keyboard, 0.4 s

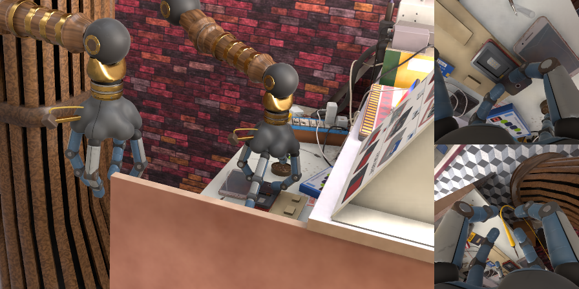R -174 565 1027, 0 100 0, 21 0 98, 50, tips 0 -35 179, 35 0 178, 0 34 179, -34 0 179. L 183 700 1301, 0 100 0, -93 0 37, 19, tips 0 20 163, 145 0 158, 0 -19 163, -143 0 160. Base. Camera 739, 3 41 91, 100 -8 0

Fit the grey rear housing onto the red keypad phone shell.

R> x1 L> f7 ring -2 0 -2
